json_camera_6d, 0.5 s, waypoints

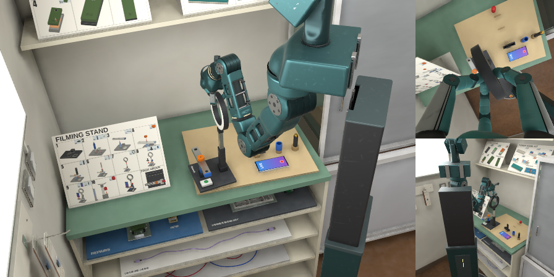R 29 -147 1723, 7 54 84, 78 49 -39, 12, tips 0 -9 148, 23 13 153, -7 4 146. Base. Camera 1375, -7 -77 -64
{"arm": {"position": [0.029, -0.147, 1.723], "rotation": [0.623, -0.681, 0.386, 0.779, 0.493, -0.388], "gripper": 0.012, "thumb": [0.000, -0.009, 0.148], "index": [0.023, 0.013, 0.153], "middle": [-0.007, 0.004, 0.146]}, "base": [0.000, 0.000, 0.000]}

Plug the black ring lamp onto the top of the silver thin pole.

{"arm": {"position": [0.028, -0.149, 1.721], "rotation": [0.623, -0.680, 0.386, 0.779, 0.494, -0.387], "gripper": 0.000, "thumb": [0.000, -0.003, 0.144], "index": [-0.005, -0.003, 0.138], "middle": [0.004, -0.002, 0.139]}, "base": [0.000, 0.000, -0.001]}
